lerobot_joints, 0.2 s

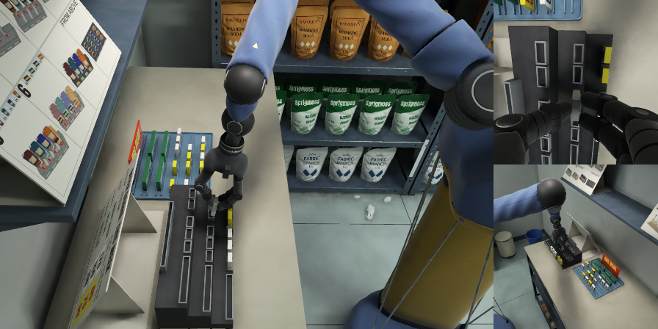R joints 44 128 -76 128 -48 -4 -13, 257 -784 177, 14 -15 -98, -32 93 -19, 8, tips 0 -16 176, 15 15 178, -15 14 178. Torso joints 813. Base. Camera 947 -506 1037, -69 -20 -70, -32 95 5
{"j1.pos": 43.9, "j2.pos": 127.8, "j3.pos": -75.9, "j4.pos": 128.2, "j5.pos": -47.9, "j6.pos": -3.7, "j7.pos": -13.1, "grip.pos": 5, "thumb_x.pos": 0.0, "thumb_y.pos": -15.9, "thumb_z.pos": 176.1, "index_x.pos": 15.2, "index_y.pos": 14.9, "index_z.pos": 177.5, "middle_x.pos": -15.2, "middle_y.pos": 13.8, "middle_z.pos": 178.2, "t1.pos": 813.0, "forward.pos": 0.0, "left.pos": 0.0, "turn_left.pos": 0.0}

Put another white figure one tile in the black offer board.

{"j1.pos": 42.4, "j2.pos": 123.5, "j3.pos": -70.6, "j4.pos": 129.0, "j5.pos": -50.5, "j6.pos": -7.1, "j7.pos": -7.8, "grip.pos": 0, "thumb_x.pos": 0.0, "thumb_y.pos": -8.4, "thumb_z.pos": 173.3, "index_x.pos": 15.2, "index_y.pos": 10.7, "index_z.pos": 175.7, "middle_x.pos": -15.2, "middle_y.pos": 7.6, "middle_z.pos": 176.0, "t1.pos": 813.0, "forward.pos": 0.0, "left.pos": 0.1, "turn_left.pos": 0.0}
